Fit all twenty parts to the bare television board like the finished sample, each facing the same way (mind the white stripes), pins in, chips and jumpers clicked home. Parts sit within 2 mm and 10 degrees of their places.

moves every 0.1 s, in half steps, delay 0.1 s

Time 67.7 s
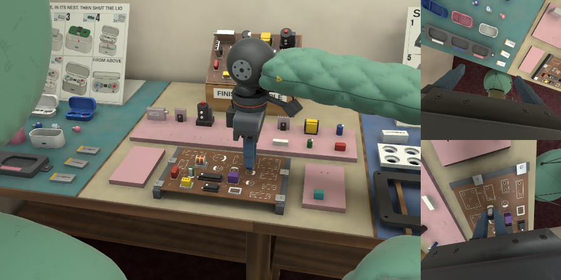C532 R516622424500600500475500403014e622575357 L397571448500600500599500488110e297568393

R500502498502502499500
R500506498
R500510498
R500510498
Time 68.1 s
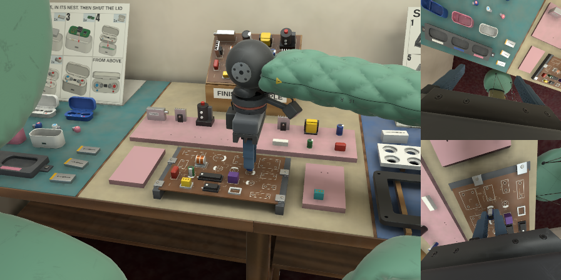C532 R516623424501600501474501403014e622576357 L397571448500600500599500488110e297568393

R500506498
hold
hold
R500500498500500500515
R500500498500500500508
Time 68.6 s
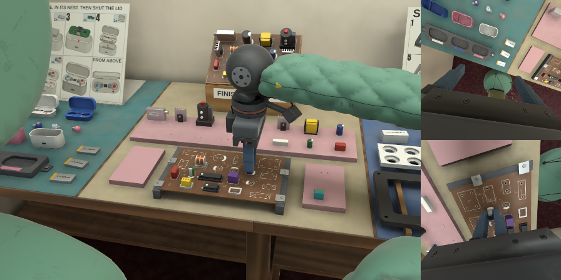C532 R516625424501600501474501403014e622577357 L397571448500600500599500488110e297568393

hold
hold
hold
hold
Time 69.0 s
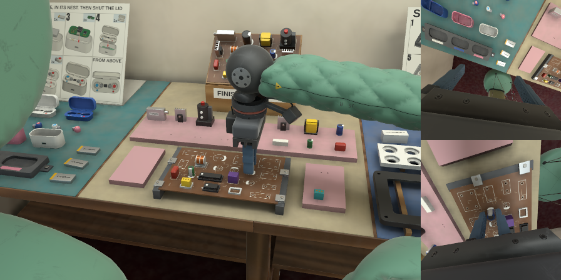C532 R516625424501600501474501403022e622577357 L397571448500600500599500488110e297568393

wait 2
R500484498
R500470498
R501462502
R508464510500500500504
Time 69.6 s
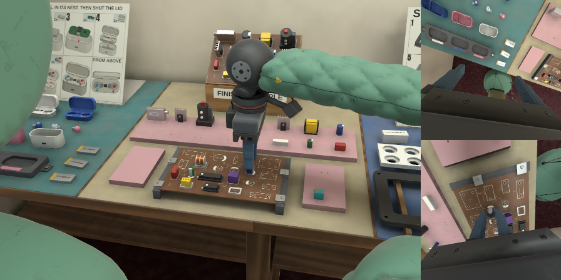C532 R516621425501600501474501403022e622576357 L397571448500600500599500488110e297568393

R523482530
R538502555e497502505
R550514572500498502500e494508509
R558516584e491512512
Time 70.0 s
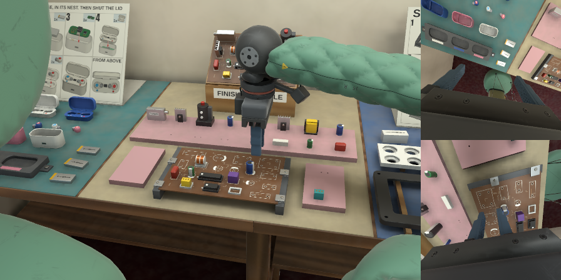C532 R522619434500600501474501403026e622574357 L397571448500600500599500488110e297568393

R560518585e487512518
R553518577
R543516560
R529514540
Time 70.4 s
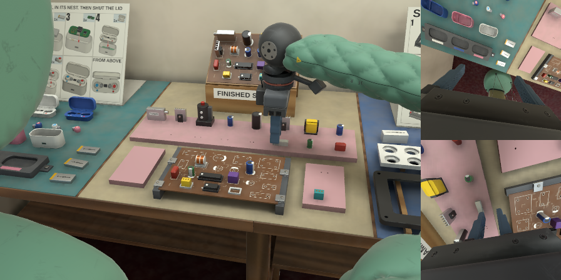C532 R534624452499600500475500403026e621576359 L397571448500600500599500488110e297568393

R514508518
R505504503500498498500
hold
hold
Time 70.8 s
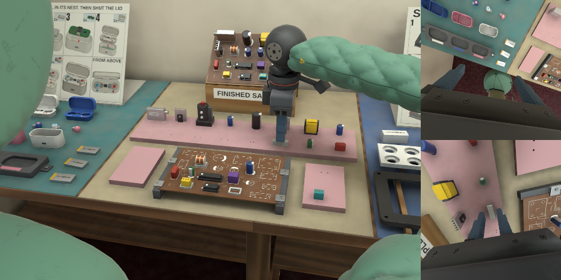C532 R537626456500600500476500403026e620577360 L397571448500600500599500488110e297568393

R498498500
hold
hold
hold
R501502496
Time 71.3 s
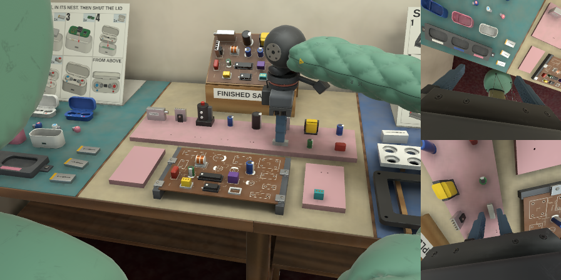C532 R537626456500600500476500403026e620577361 L397571448500600500599500488110e297568393

R501506496
R500510498
R500512498
R500510498
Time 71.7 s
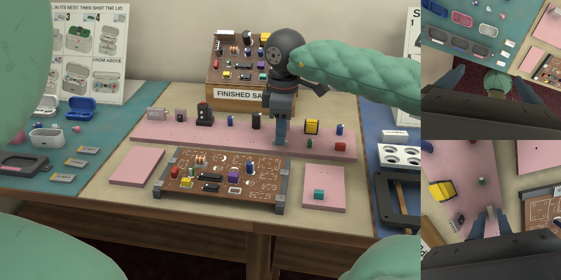C532 R537628456500600500476500403026e620578360 L397571448500600500599500488110e297568393

R500506498
hold
hold
R500496498500502500474
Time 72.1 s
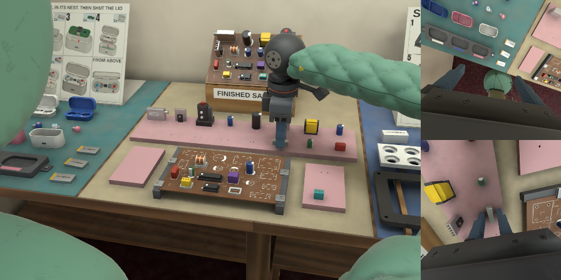C532 R537630456500600500476500403026e620579360 L397571448500600500599500488110e297568393

hold
hold
hold
hold
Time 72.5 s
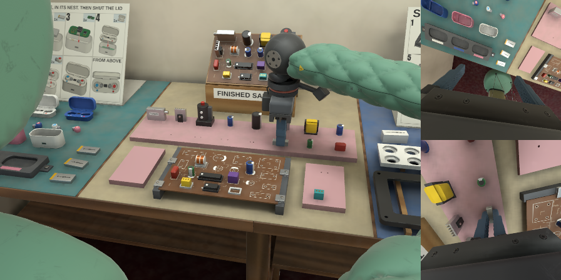C532 R537630456500600500475500403011e620579360 L397571448500600500599500488110e297568393

hold
R499484498
R497468495
R494460482
R489460460
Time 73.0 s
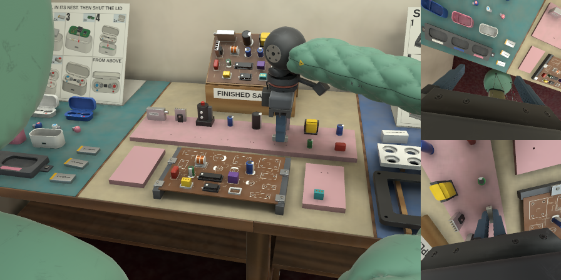C532 R537625455500600500475500403011e620577360 L397571448500600500599500488110e297568393

R477472433e515492481
R470488410500500502500e519496474
R463496390e520502470
R461498381e520506470
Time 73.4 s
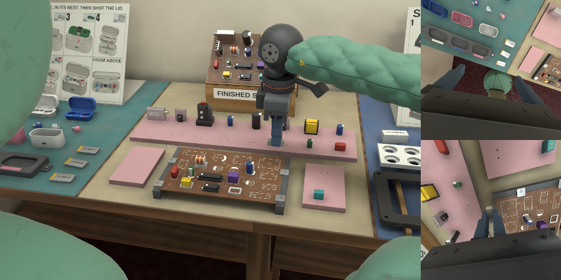C532 R531621439500600501475501403011e624575355 L397571448500600500599500488110e297568393

R459500381e517506473
R460502387e513506479
R464506401e510506484
R474508422
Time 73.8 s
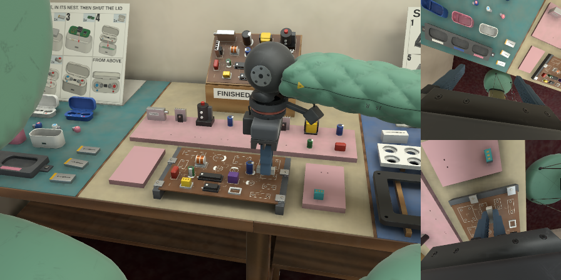C532 R523622414500600501475501403011e629575347 L397571448500600500599500488110e297568393

R484508449
R493506478
R498504491
hold
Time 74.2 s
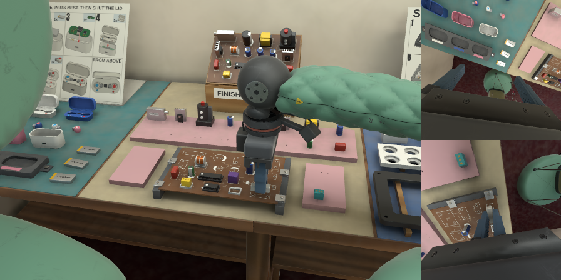C532 R520624405500600500475500403011e630576345 L397571448500600500599500488110e297568393

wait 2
R499500498
R499504498
R500508500
R500508500
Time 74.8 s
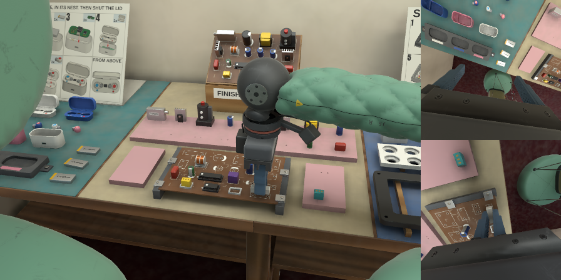C532 R519624405500600500475500403011e630576345 L397571448500600500599500488110e297568393

R500508498
R501506496
hold
hold
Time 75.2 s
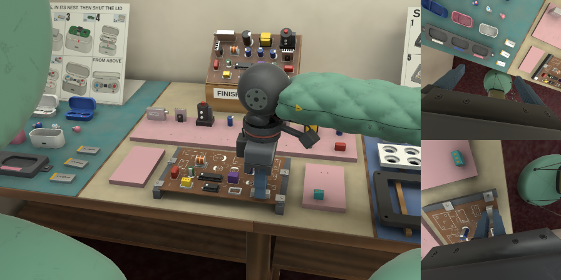C532 R520627405500600500475500403011e630577345 L397571448500600500599500488110e297568393

hold
R498500500500498500514
R498500500500498500508
R500500498
hold
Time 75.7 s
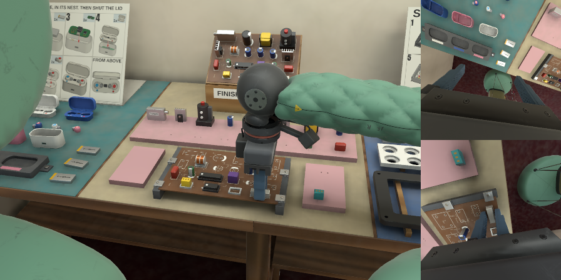C532 R519627405500600500476500403025e630578345 L397571448500600500599500488110e297568393

hold
hold
hold
hold
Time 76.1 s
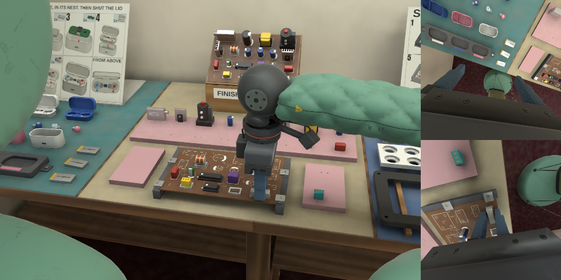C532 R519627405500600500476500403019e630578345 L397571448500600500599500488110e297568393

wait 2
R500486498
R502474499
R513474497
R527480498500500500507
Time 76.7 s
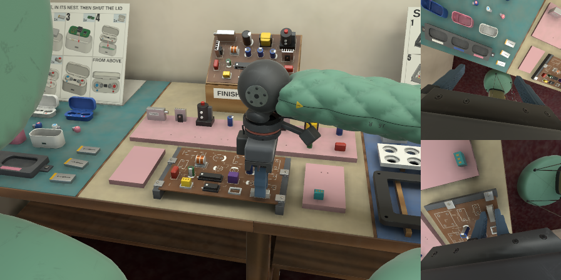C532 R520624405500600500476500403019e630577345 L397571448500600500599500488110e297568393

R549486500
R568494498
R579502497e528498437
R579506499
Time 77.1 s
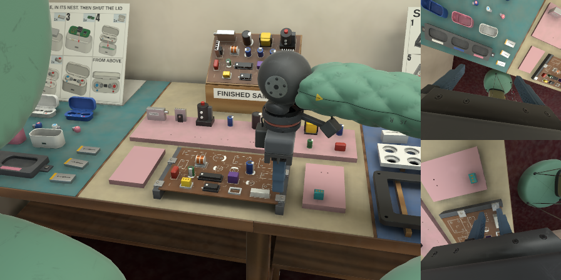C532 R530622405500600500476500403026e635576335 L397571448500600500599500488110e297568393

R572506499
R558506500
R537504499
R517502498
